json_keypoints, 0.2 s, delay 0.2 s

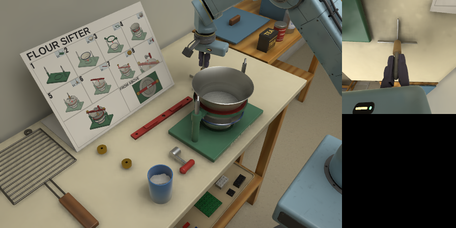R 620 -47 906, 0 0 -100, 97 26 0, 8. Camera 101 701 1509, 49 -55 -68, -75 -66 0
{"arm": {"points": [620.5, -47.4, 1026.5, 606.3, -51.0, 906.5, 633.7, -43.7, 906.4]}}

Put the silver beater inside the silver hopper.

{"arm": {"points": [620.1, -46.8, 1091.0, 610.1, -49.4, 971.0, 629.4, -44.3, 970.9]}}
